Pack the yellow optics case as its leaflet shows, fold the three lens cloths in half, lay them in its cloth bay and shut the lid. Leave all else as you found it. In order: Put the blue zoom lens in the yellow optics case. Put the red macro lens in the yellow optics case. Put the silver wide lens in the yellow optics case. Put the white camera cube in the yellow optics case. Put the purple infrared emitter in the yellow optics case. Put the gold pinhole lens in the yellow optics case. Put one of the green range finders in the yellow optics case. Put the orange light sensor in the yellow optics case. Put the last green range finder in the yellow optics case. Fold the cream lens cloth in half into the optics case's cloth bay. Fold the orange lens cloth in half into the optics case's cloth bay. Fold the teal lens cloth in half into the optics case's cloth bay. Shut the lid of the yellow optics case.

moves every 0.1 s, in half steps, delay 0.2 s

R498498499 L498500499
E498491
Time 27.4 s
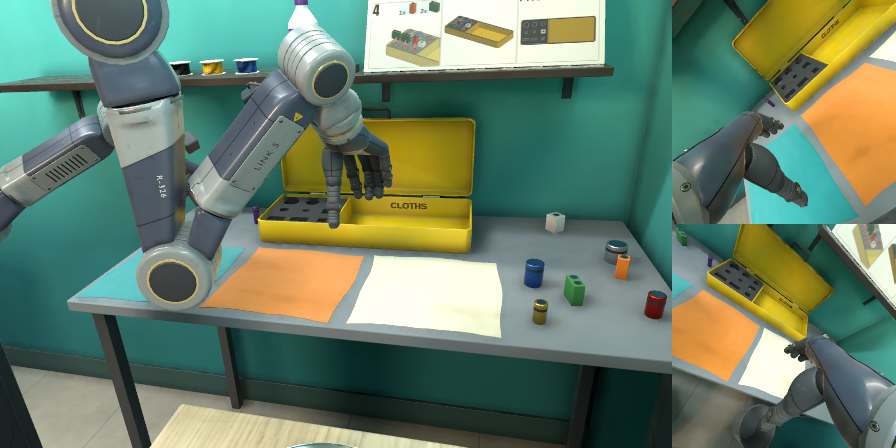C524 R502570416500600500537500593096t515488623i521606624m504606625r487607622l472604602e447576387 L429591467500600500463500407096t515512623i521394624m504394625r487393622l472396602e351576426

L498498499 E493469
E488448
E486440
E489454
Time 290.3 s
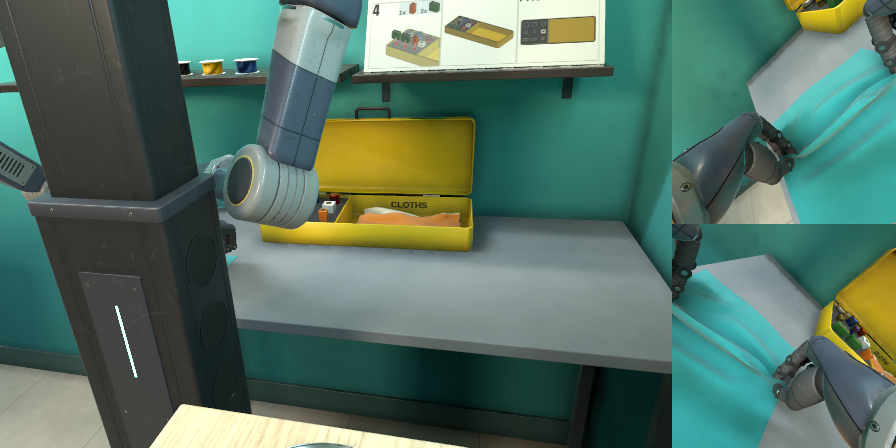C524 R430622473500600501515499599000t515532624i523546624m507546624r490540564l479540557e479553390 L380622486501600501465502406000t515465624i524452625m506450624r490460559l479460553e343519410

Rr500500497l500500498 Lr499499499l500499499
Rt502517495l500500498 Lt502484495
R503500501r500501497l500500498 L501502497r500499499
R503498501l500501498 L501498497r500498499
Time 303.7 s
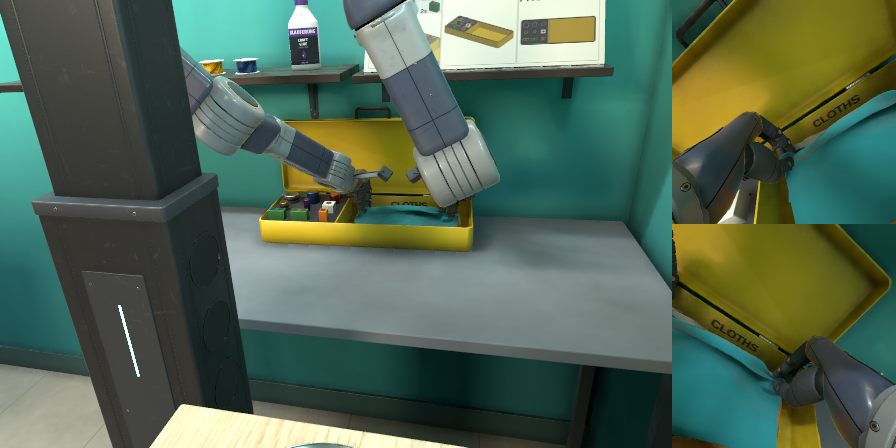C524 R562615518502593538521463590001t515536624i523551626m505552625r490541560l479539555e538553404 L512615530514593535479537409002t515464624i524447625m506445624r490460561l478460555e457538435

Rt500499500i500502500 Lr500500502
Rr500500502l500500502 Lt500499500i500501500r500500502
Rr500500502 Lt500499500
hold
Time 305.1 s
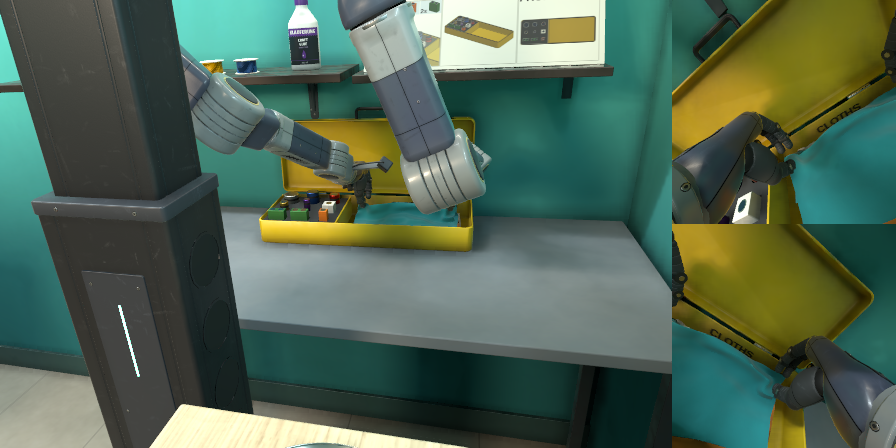C524 R562609516502593538521463590016t515531624i524562625m507562625r490541566l479539559e532555401 L512608528514593535479537409016t515468625i524438625m507437625r490460566l479461560e458536429

R491474475t500498500i500502500m500502500 L492476473t500502500i500498500m500498500
R493476474502500499500i500502500 L490476474
R493478474t500498500i500502500m500502500 L493476474502500499500t500502500
R492480477t500499500 L494480478i500499500
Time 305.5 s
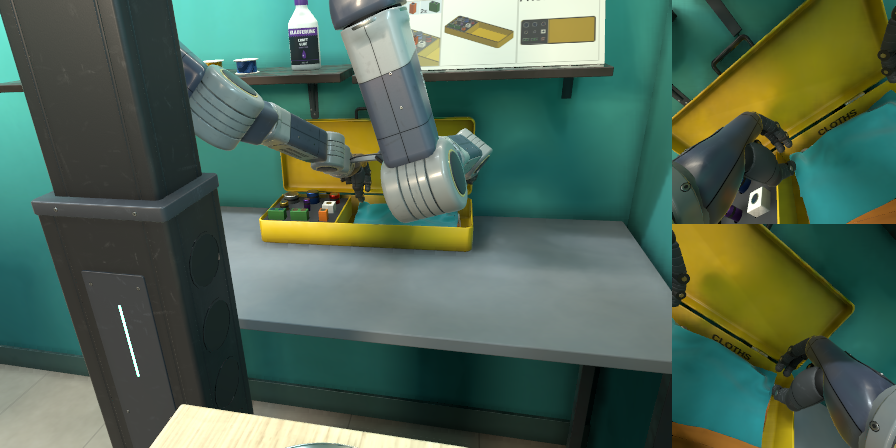C524 R561603511502592539521462590020t515529624i524564625m507564625r490541566l479539559e526556397 L511603523515592535479538410020t515470625i524436625m507435625r490460566l479461560e459533421

R493482479t500499500 L494484481m500499500
R494486485 L495488487
R497492490 L495492491
R497496495
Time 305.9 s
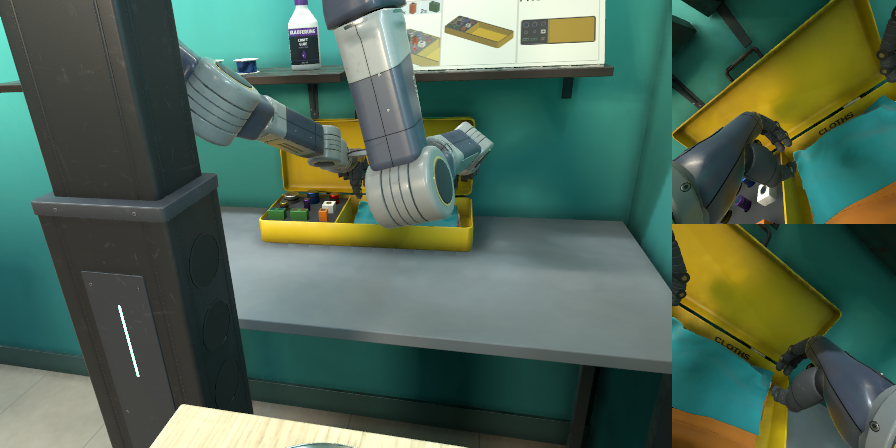C524 R560598507503592539521461590023t515528624i524566625m507566625r490541566l479539559e521557393 L509599518516592536479539410023t515472624i524434625m507434625r490460566l479461560e459530415

hold
hold
hold
Le486516499
R499498498502500499500 Le477528499
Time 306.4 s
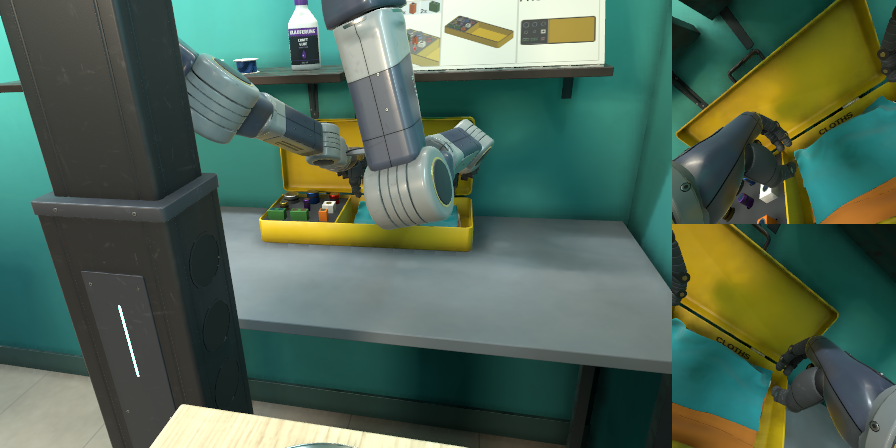C524 R559598505503592539521461590023t515528624i524566625m507566625r490541566l479539559e521557392 L509598517515592536479539410023t515472624i524434625m507433625r490460566l479461560e459529414

Le473532501
Le470532503
Le467534507
L499498498e465538511
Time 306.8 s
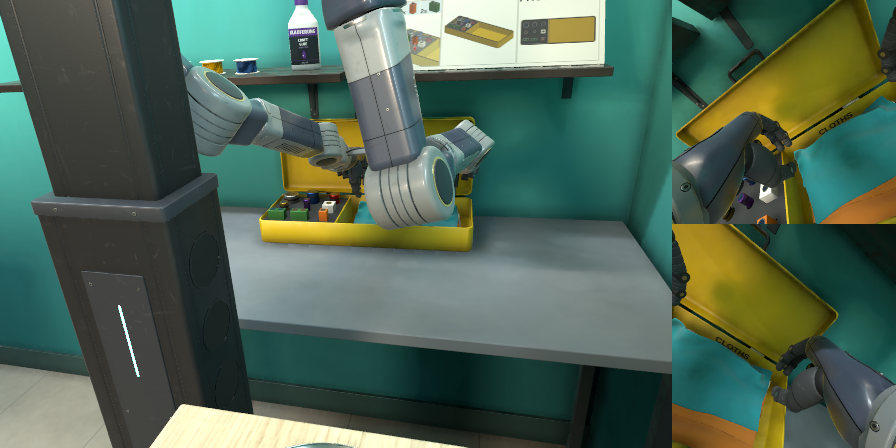C524 R559598505503592540521461590023t515528624i524566625m507566625r490541566l479539559e521556392 L509598517515592536479539410023t515472624i524434625m507433625r490460566l479461560e455534414

Le462540514
Le461538517
Le460536522
Le460534527
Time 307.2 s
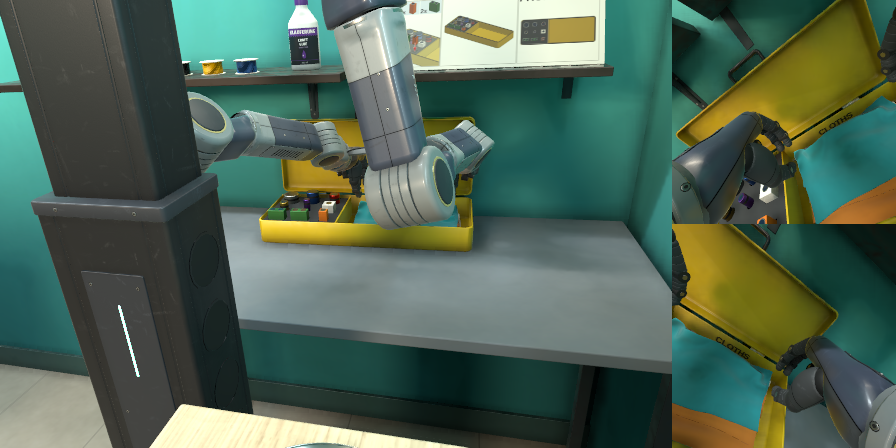C524 R559598505503592540521461590023t515528624i524566625m507566625r490541566l479539559e521556392 L509598517515592536479539410023t515472624i524434625m507433625r490460566l479461560e447542416

Le460532531
Le464530534
Le467526535
Le469522535
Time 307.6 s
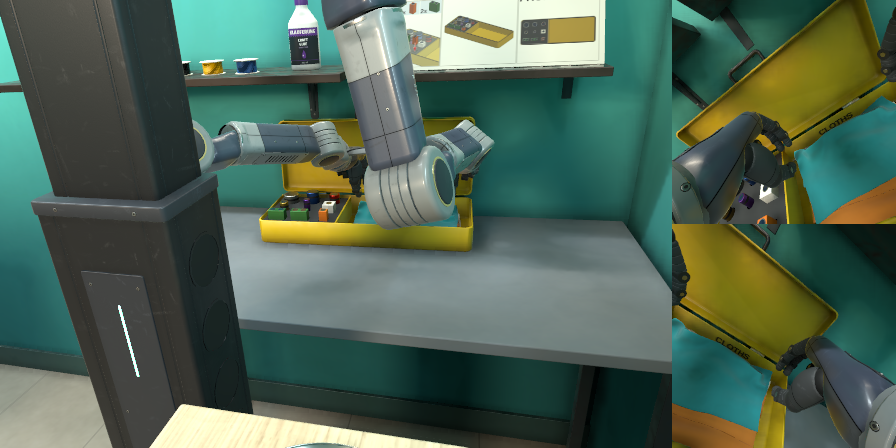C524 R559598505503592540521461590023t515528624i524566625m507566625r490541566l479539559e521556392 L509598517515592536479539410023t515472624i524434625m507433625r490460566l479461560e438550421

Le471518534
Le474514535
hold
Le494504510
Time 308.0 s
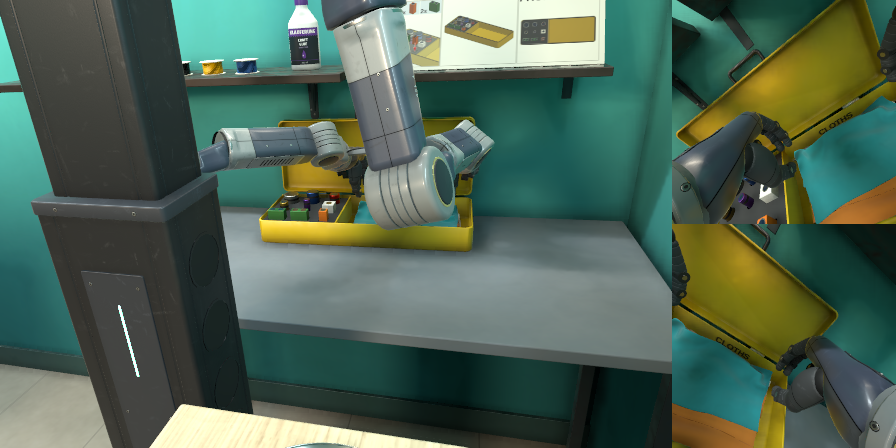C524 R559598505503592540521461590023t515528624i524566625m507566625r490541566l479539559e521556392 L509598517515592536479539410023t515472624i524434625m507433625r490460566l479461560e431555429

hold
hold
hold
hold
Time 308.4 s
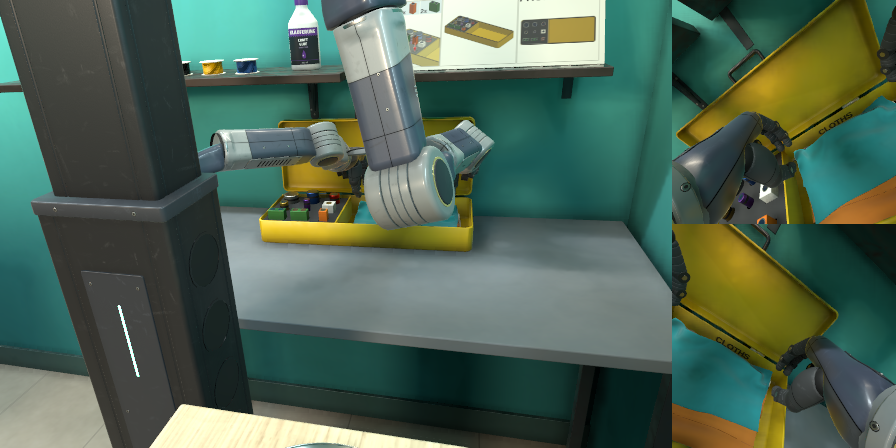C524 R559598505503592540521461590023t515528624i524566625m507566625r490541566l479539559e521556392 L509598517515592536479539410023t515472624i524434625m507433625r490460566l479461560e429556432

R497496499e495508503 L499496498e500506500
Re495520503 Le502516499
Re497528502 L497498499e501526497
Re497534502 Le503530496
Re495536503 Le503532496
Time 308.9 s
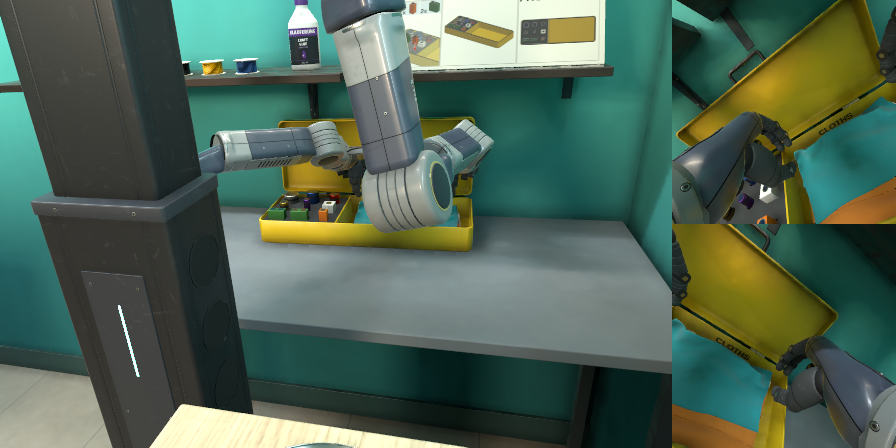C524 R559597506503592540521461590023t515528624i524566625m507566625r490541566l479539559e520558392 L509597517515592536479539410023t515472624i524434625m507433625r490460566l479461560e429558432

R496498497e497536504 Le503532498
Re499530503 L497498499e503528498
Re500524504 L497500499e503522498
R497500499 L497500499e503512498
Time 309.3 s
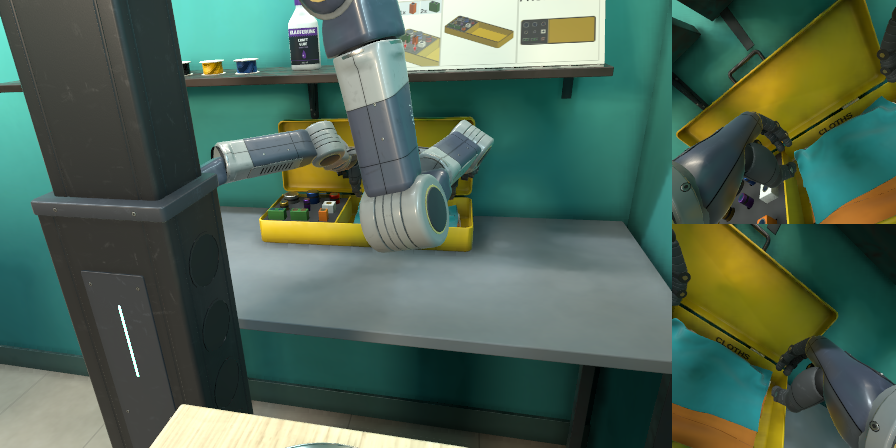C524 R559597505503592540521461590023t515528624i524566625m507566625r490541566l479539559e519566393 L509597517515592536479539410023t515472624i524434625m507433625r490460566l479461560e429565432

R497500499 Le502504499
hold
hold
L498502501t500498500i500502500m500502500
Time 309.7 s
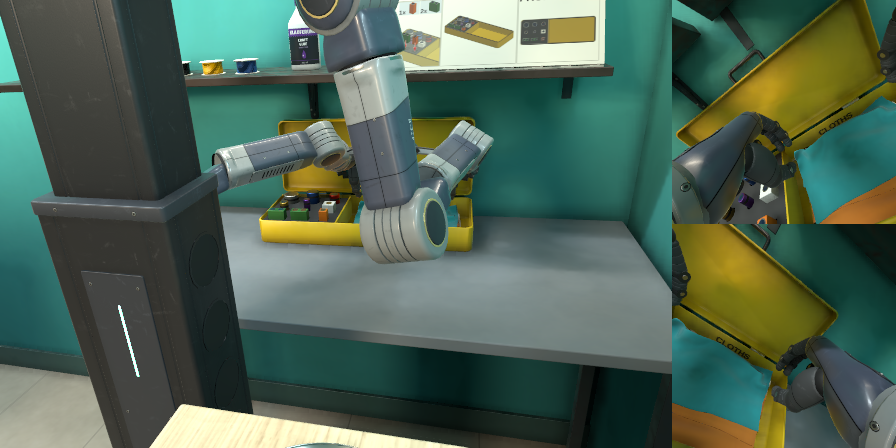C524 R559598505503592540521461590023t515528624i524566625m507566625r490541566l479539559e519570393 L509598517515592536479539410023t515472624i524434625m507433625r490460566l479461560e430568431

L498504505t501496499
L500506512501498502500t501491498i499504499m499504499r500500499l500499498e516494496
L500510516t500498499i500502499m500502499r500500501l500499500e521490493
L503514517t500495499i500503499m500503499r500500499l500500499e524488494
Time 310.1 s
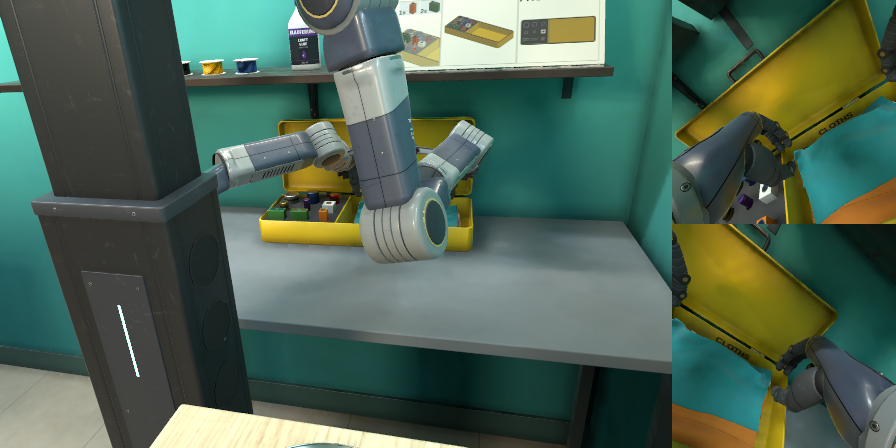C524 R559597505503592540521461590023t515528624i524566625m507566625r490541566l479539559e519570393 L509598518515592536479539410020t515470624i524435625m507435625r490460566l479461560e430568431

L500516521t500502500i500499500m500501500r500500501l500501501e528488496
L501516522499498503500t500497500i500501500m500502500r500500499l500500499e530486497
L500516525t500504502i500498501m500499501r500500501l500500501e532484500
L500516525i500499501e531482501
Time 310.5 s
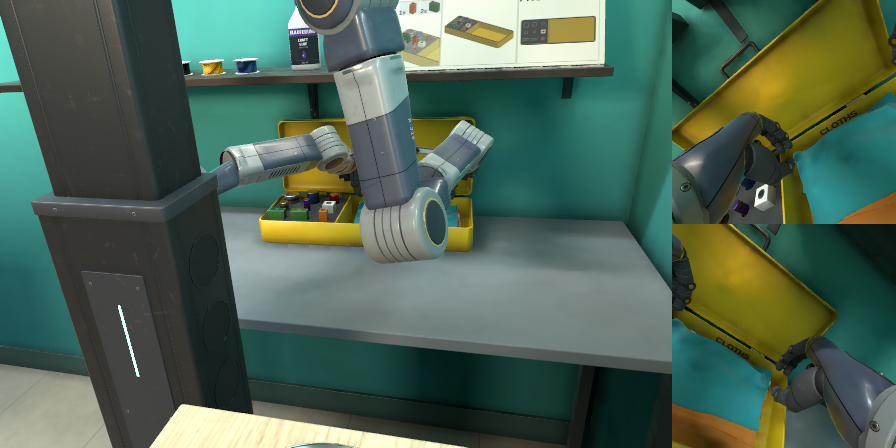C524 R559598505503592540521461590023t515528624i524566625m507566625r490541566l479539559e519570393 L510601522514592536479539410012t515465623i523438624m506438624r490460565l479461559e435566430

L501518522501500502500t500504501e529482502
L501520518m500499500e528484505
L500520516e524486507
L500522512500498500500e520488507
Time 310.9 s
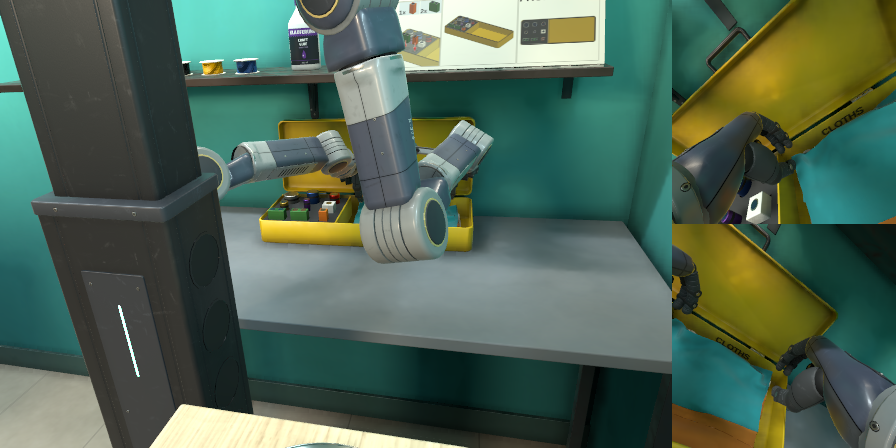C524 R559598505503592540521461590023t515528624i524566625m507566625r490541566l479539559e519569393 L510605528512593536479538410017t515469625i523437626m506437625r490460566l479461560e442562430

L499526507e517490506
L497524504500500500500e510494506
L498520501e506496506
L498514501e506496506
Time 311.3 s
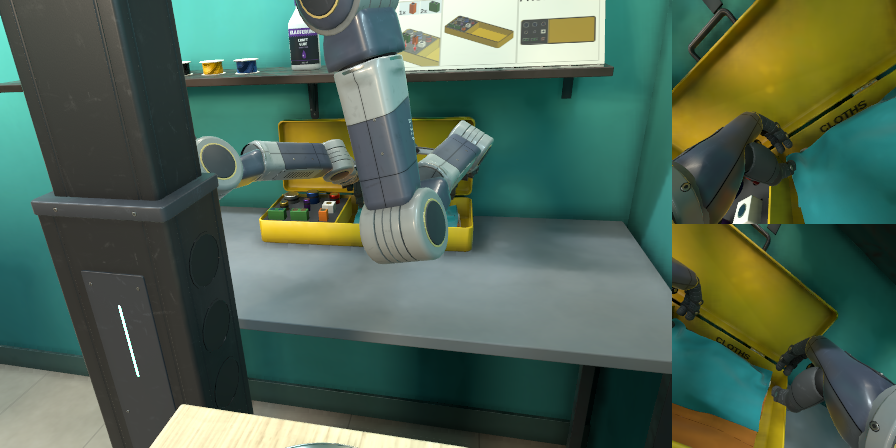C524 R559598505503592540521461590023t515528624i524566625m507566625r490541566l479539559e519570393 L511611531511593536480538410018t515470625i523437626m506437625r490460566l479461560e447559431

L498508501e506496503
hold
hold
hold
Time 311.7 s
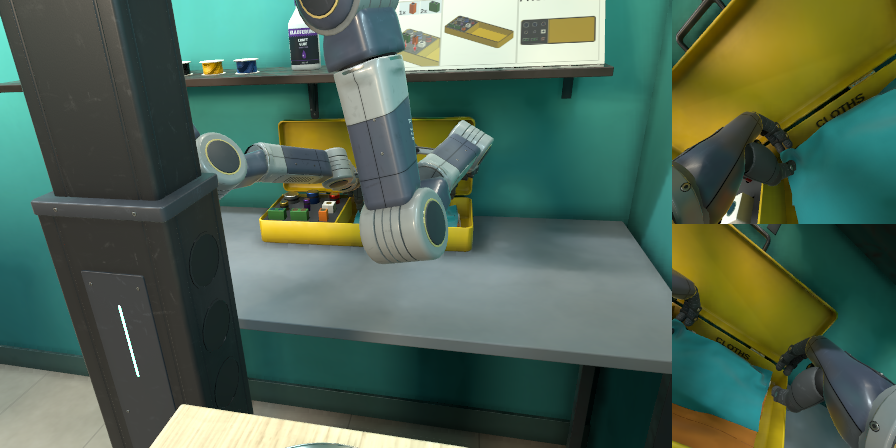C524 R559598505503592540521461590023t515528624i524566625m507566625r490541566l479539559e519570393 L511614531511593536480538410017t515470625i523437626m506438625r490460566l479461560e448558432

Lm500498501
Lt500495500i500505500m500503501
Lt500494500m500504501
Lt500494500i500506500m500505500
Lt500495500i500506500m500506500
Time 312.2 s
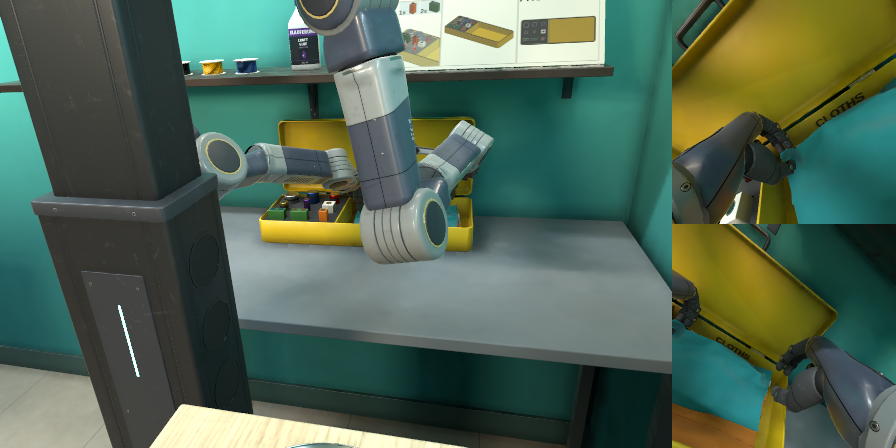C524 R559598505503592540521461590023t515528624i524566625m507566625r490541566l479539559e519570393 L511615531511593536480538410013t515467625i524439626m506439626r490460566l479461560e448558432

Lt500495500i500506500m500506500
Lt500495500i500506500m500506500
Lt500494500i500507499m500506499
Lt500492499i500507498m500507499
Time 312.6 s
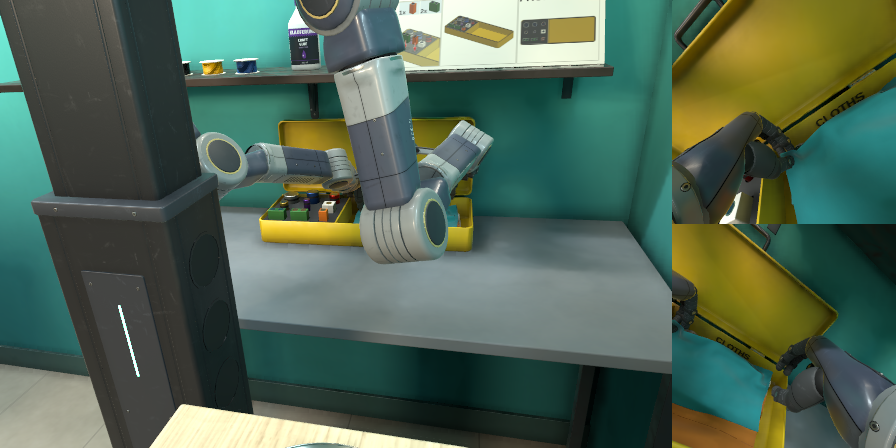C524 R559598505503592540521461590023t515528624i524566625m507566625r490541566l479539559e519570393 L511615531511593536480537410001t515462625i524446626m506446626r490460566l479461560e448558432

Lt500492498i499506498m499504498
Lt501485495i497508497m499508496r500500498l500500498
Lt502478492i496511496m499511494r500500497l501500497
Lt502477491m499512494r500500497
Li496511496r500500497l501499497
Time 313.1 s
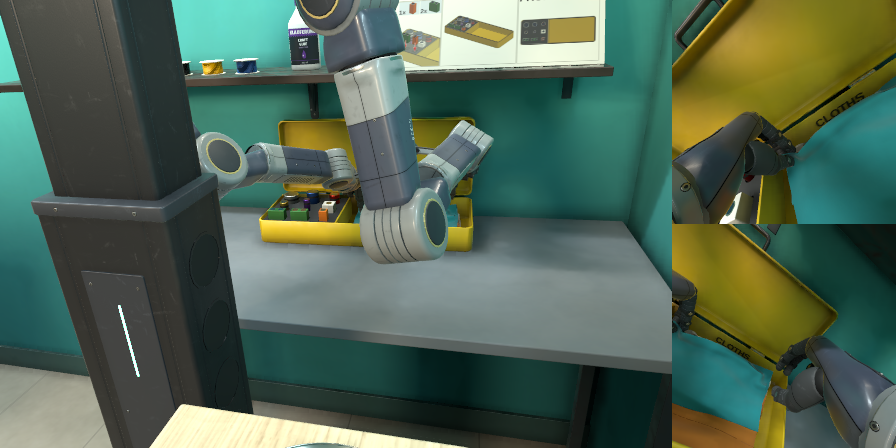C524 R559598505503592540521461590023t515528624i524566625m507566625r490541566l479539559e519570393 L511615531511593536480537410000t515462626i525449626m506448627r490460566l478461559e448558432

Lr500500497
Lr500500497l500500498
Lr500500497l500500498
Ll500500498
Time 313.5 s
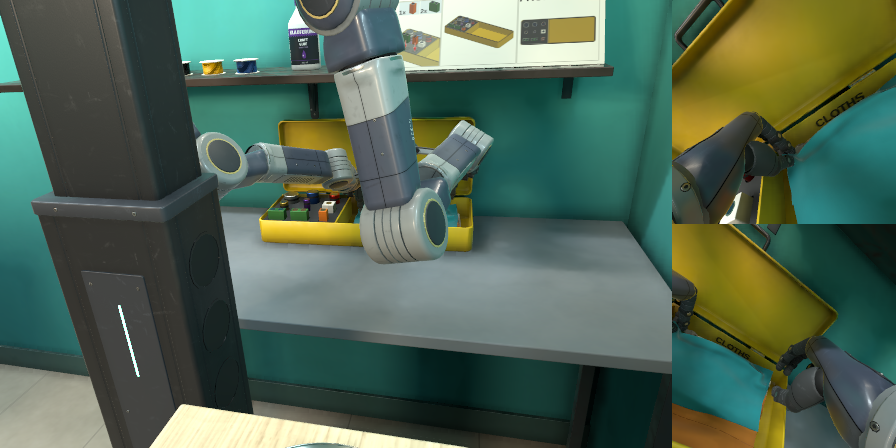C524 R559598505503592540521461590023t515528624i524566625m507566625r490541566l479539559e519570393 L511615531511593536480537410000t514462626i523450626m508449627r490460562l479460555e448558432

Lr500499497l500499498
Ll500499498
hold
Lr499499499l500499499
Ll500499499
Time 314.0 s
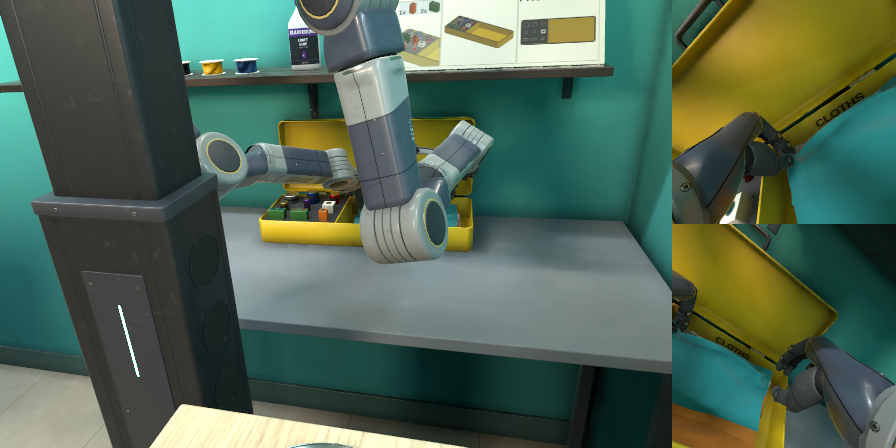C524 R559598505503592540521461590023t515528624i524566625m507566625r490541566l479539559e519570393 L511615531511593536480537410000t514462626i523450626m508449627r490459557l478459552e448558432

Lr500499499
Lr500498499
L498494497
L500488496
L499484494498500501500
L499480494497500499500
L500476491
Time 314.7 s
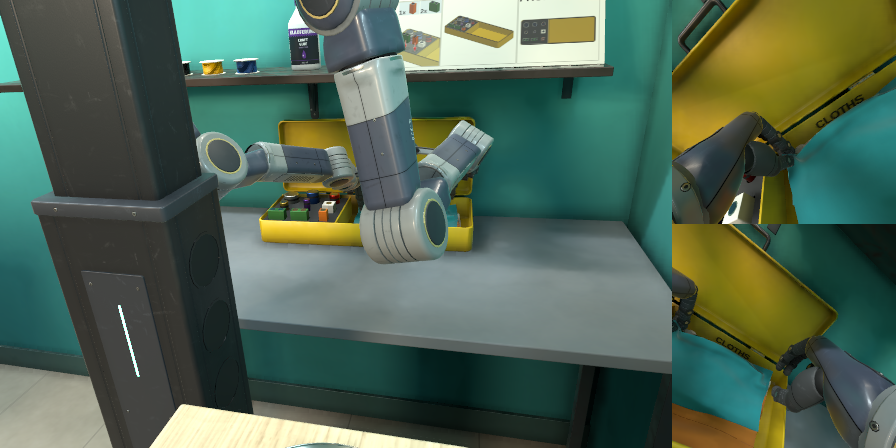C524 R559598505503592540521461590023t515528624i524566625m507566625r490541566l479539559e519570393 L511613531511593536479537410000t514462626i523450626m508449627r490457556l478458551e448558431

L501472490497500499500
L501474490
L500474488497502499500
L501474486496502500500
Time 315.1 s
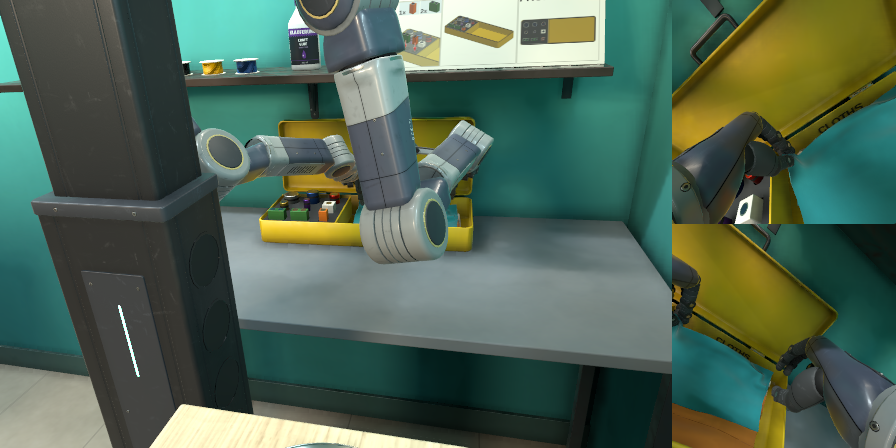C524 R559598505503592540521461590023t515528624i524566625m507566625r490541566l479539559e519570393 L512608529512593534479536409000t514462626i523450626m508449627r490457556l478458551e450556428

L502476487
L500482488497500499500
L500486491
L499488494
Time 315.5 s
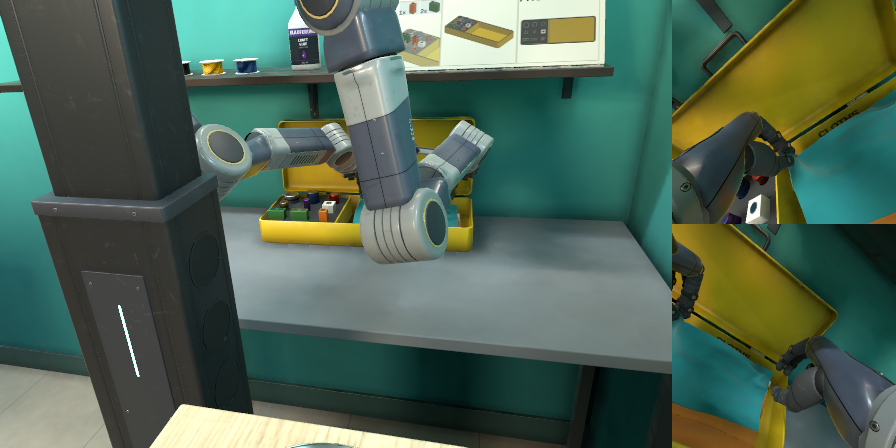C524 R559598505503592540521461590023t515528624i524566625m507566625r490541566l479539559e519570393 L512603526512594532479533408000t514462626i523450626m508449627r490457556l478458551e452554425

hold
hold
L497498499
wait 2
L498496497
R498500501498500501500 L498494492498500501500
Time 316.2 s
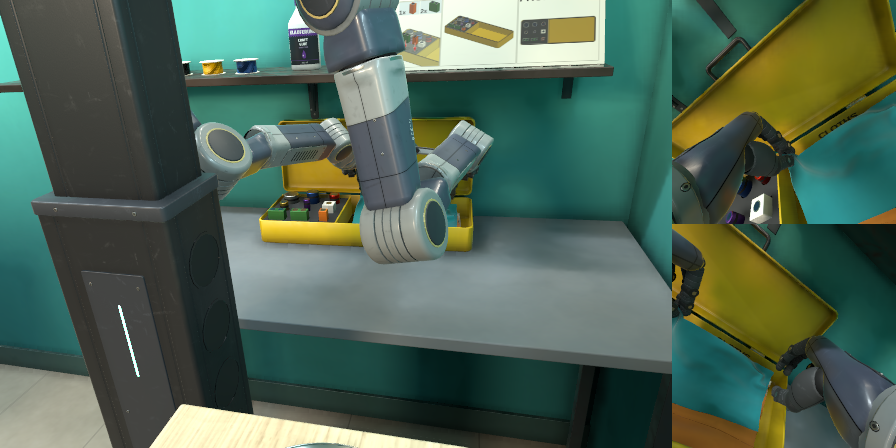C524 R559598505503592540521461590023t515528624i524566625m507566625r490541566l479539559e519570393 L512601525512594531479533408000t514462626i523450626m508449627r490457556l478458551e452553423

R499504503 L496490489
R497506504498500501500 L495488487
R498506505498500501500 L495486482497500499500
R498508505497500502500 L494484481
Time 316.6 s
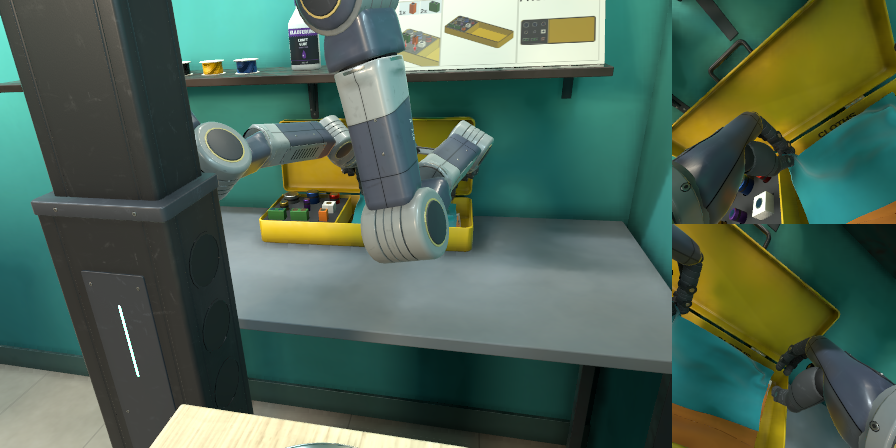C524 R559598506502592539521462590023t515528624i524566625m507566625r490541566l479539559e520570394 L512600524512595530479532408000t514462626i523450626m508449627r490457556l478458551e452553422

R498508505 L495482480497500499500
R499508507497500499500 L494482478
R499508507496500500500 L494482478498500501500
R499508507497500502500 L495482480498500501500
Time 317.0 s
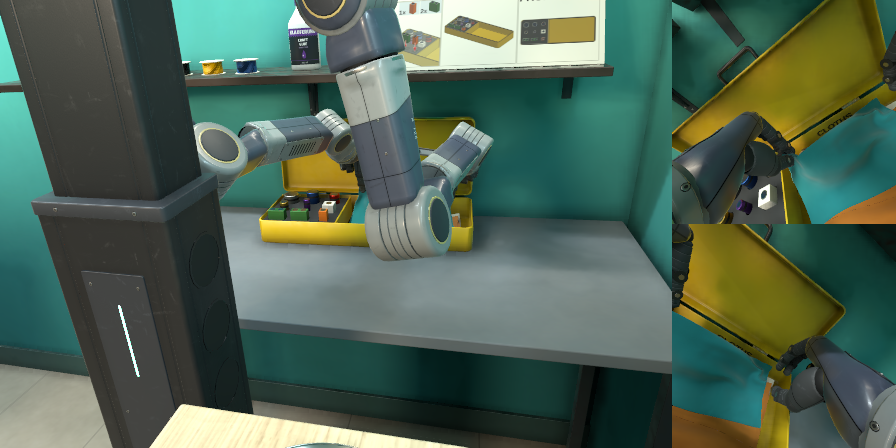C524 R560601508501593537522464591023t515528624i524566625m507566625r490541566l479539559e521570395 L511597519512595528479530407000t514462626i523450626m508449627r490457556l478458551e452552419

R498508505 L495482480497500499500
R498508505498500501500 L494482478497500499500
R500506504497500502500 L494484481
R500504504 L496486484498500501500
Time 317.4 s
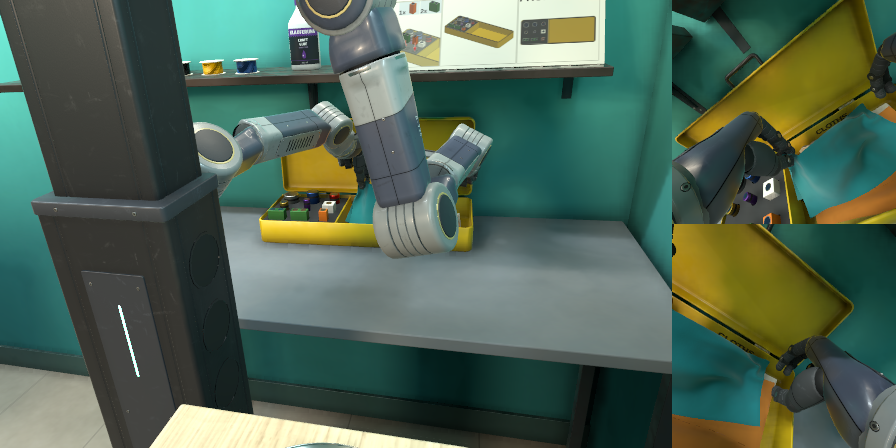C524 R560603509500594534522467592023t515528624i524566625m507566625r490541566l479539559e524570397 L511593515512596527479529407000t514462626i523450626m508449627r490457556l478458551e451551415

R499504503 L497490490
R498502501499500498500 L496494493
L497496495
hold
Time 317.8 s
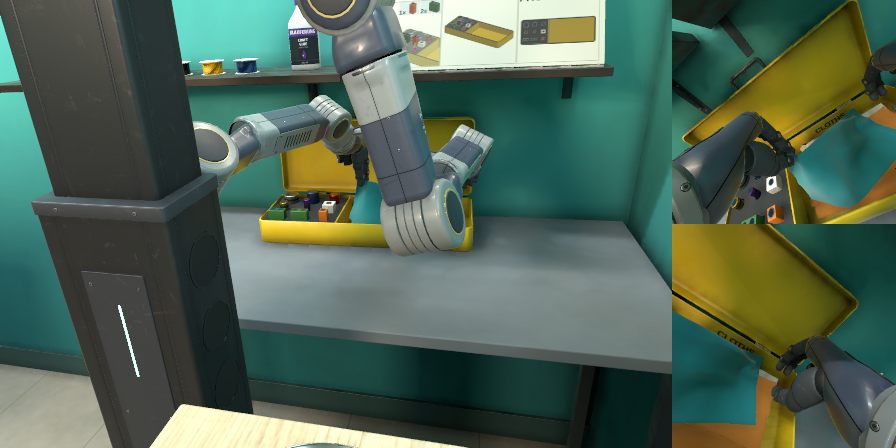C524 R560604510499595533522468592023t515528624i524566625m507566625r490541566l479539559e526569398 L510591512511596526479528406000t514462626i523450626m508449627r490457556l478458551e450550412

R497498499
hold
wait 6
R499498498501496502500
R499498498501494502500
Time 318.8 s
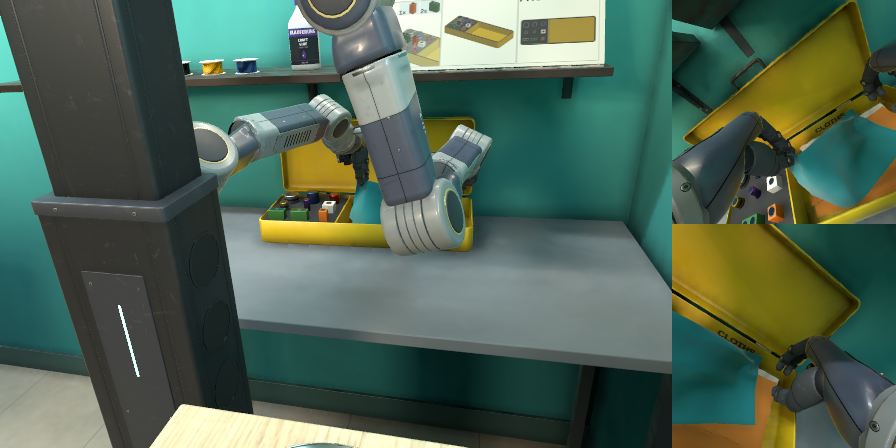C524 R560604510500595532522469592023t515528624i524566625m507566625r490541566l479539559e526569398 L510590512511596526479528406000t514462626i523450626m508449627r490457556l478458551e450550411

R499500498501492502500
R499500498501488502500
R501500497504482503500
R502500499505480504500
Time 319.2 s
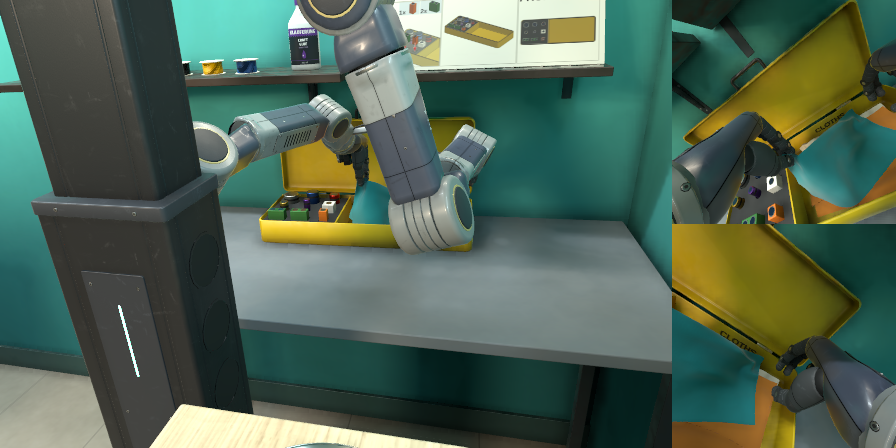C524 R560605510497594533518468593023t515528624i524566625m507566625r490541566l479539559e530568397 L510590512511596526479528406000t514462626i523450626m508449627r490457556l478458551e450550411

R502500499503480505500
R502500499503480505500
R502500499505480504500
R502500499505480504500
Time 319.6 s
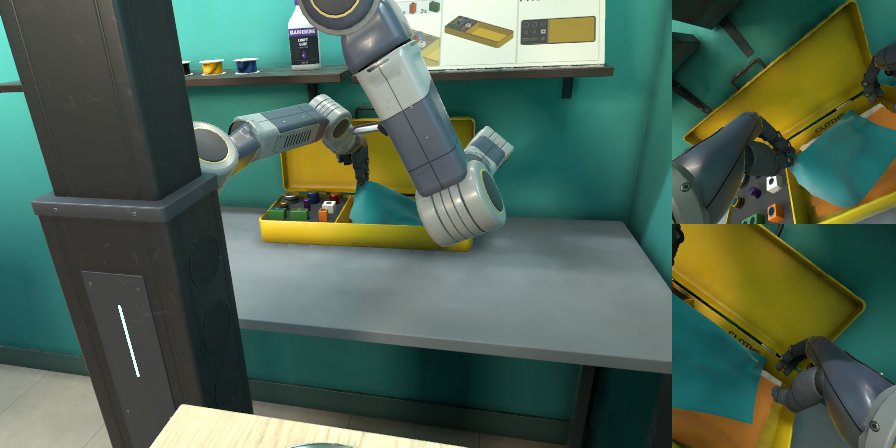C524 R560605510490594534506467594023t515528624i524566625m507566625r490541566l479539559e539564396 L510590512511596526479528406000t514462626i523450626m508449627r490457556l478458551e450550411

R502498499505480504500
R502498499505480504500
R500500500502480503500
R502500499502480503500
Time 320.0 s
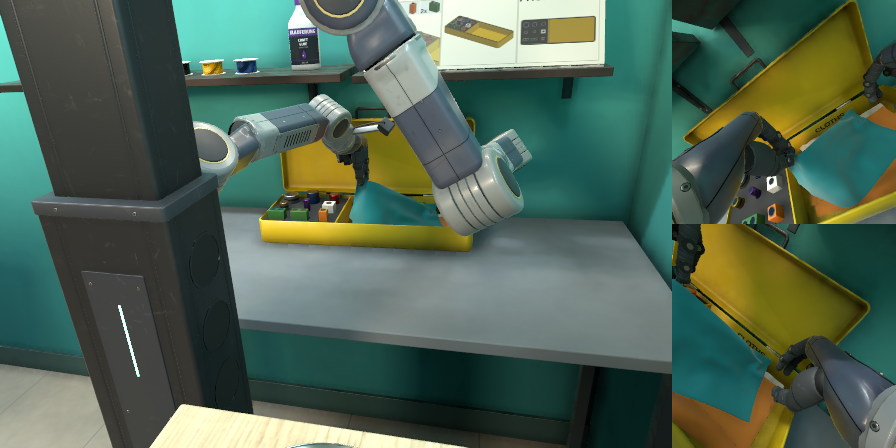C524 R561605510481592534492464593023t515528624i524566625m507566625r490541566l479539559e544561399 L510590512511596526479528406000t514462626i523450626m508449627r490457556l478458551e450550411

R501500497505480504500
R502500499505480504500
R500500500503480505500
R498500501503480505500e544464521
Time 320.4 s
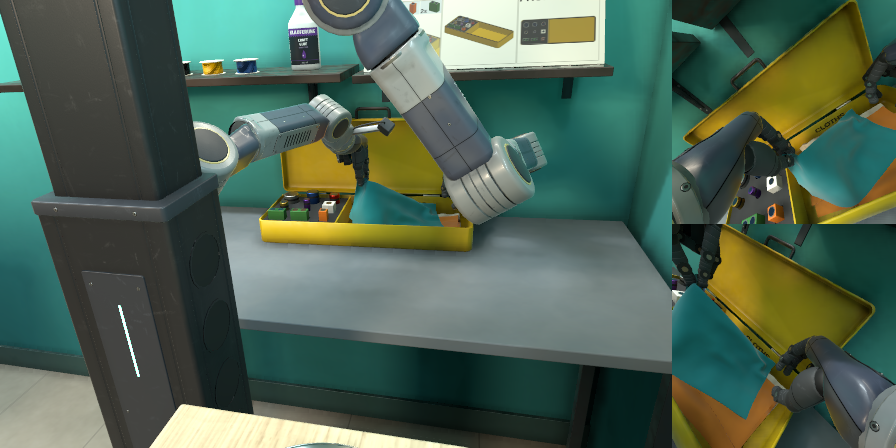C524 R561605510473590533479461590023t515528624i524566625m507566625r490541566l479539559e549559404 L510590512511596526479528406000t514462626i523450626m508449627r490457556l478458551e450550411

R498498501504486503500e560446510
R503498496e554446502
R502500495500498500500e528468500
R500500496e506492503
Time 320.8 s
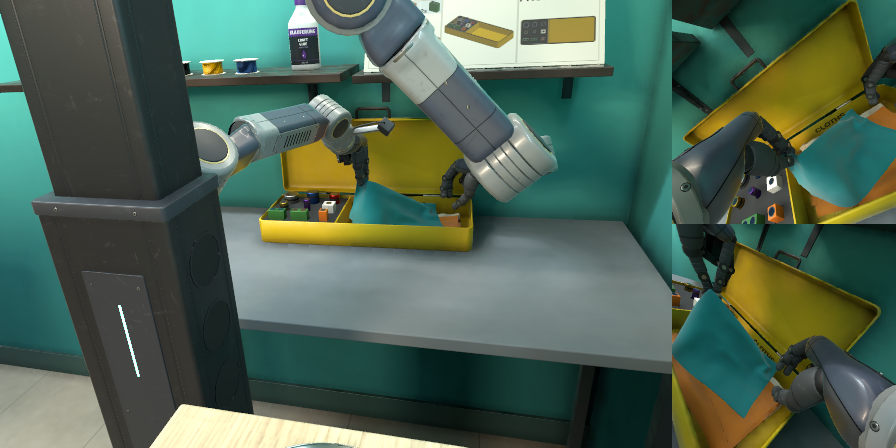C524 R561606511466589531468458585023t515528624i524566625m507566625r490541566l479539559e558551408 L510591512511596526479528406000t514462626i523450626m508449627r490457556l478458551e450550411

hold
hold
hold
R498498497
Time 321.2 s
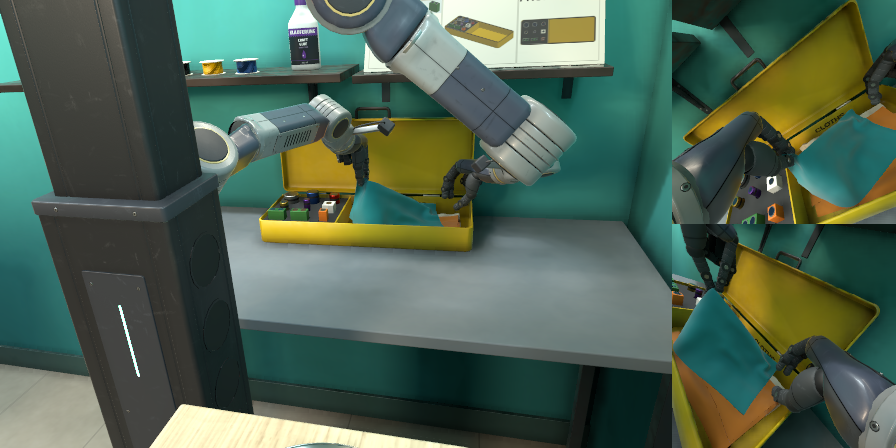C524 R562606510465589531467458584023t515528624i524566625m507566625r490541566l479539559e561547408 L510590512512596526479528406000t514462626i523450626m508449627r490457556l478458551e450550411

hold
hold
hold
Le498506505
Le491516512
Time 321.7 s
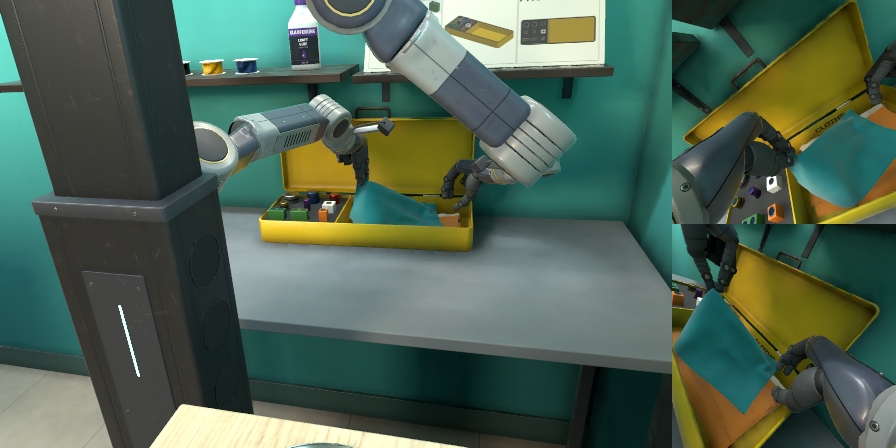C524 R562606510465589531467458585023t515528624i524566625m507566625r490541566l479539559e561548408 L510590512511596526479528406000t514462626i523450626m508449627r490457556l478458551e450550411

Le484522516
Le482520517
R497498499 L496498497499500498500
L498498492e502496495
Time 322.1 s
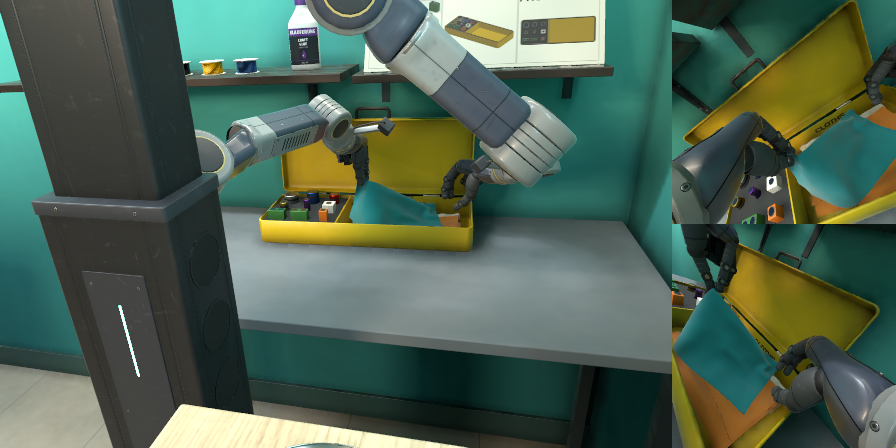C524 R562606510465589531467458585023t515528624i524566625m507566625r490541566l479539559e561548407 L510590512511596526479528406000t514462626i523450626m508449627r490457556l478458551e448553413

L498498488
L498498485
L496498481498500501500
L496498477
